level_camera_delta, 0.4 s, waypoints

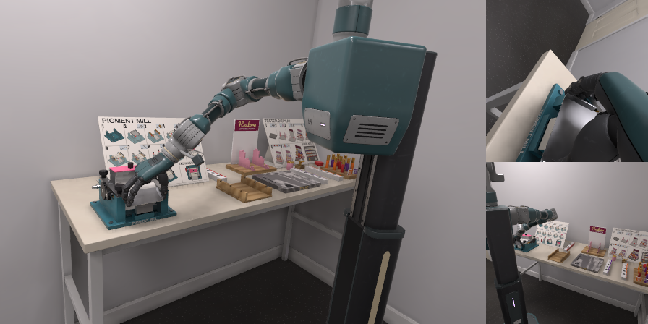R -252 333 818, -18 96 19, -77 -2 -64, 91, tips 15 -4 124, 24 102 125, 7 101 125, -10 43 56, -22 41 51. Base. Camera 1213, 2 24 97, 100 -9 0

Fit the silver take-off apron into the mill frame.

R499504500501501500485t501527501i499484503m500488501r500500500l501499501 B500500500
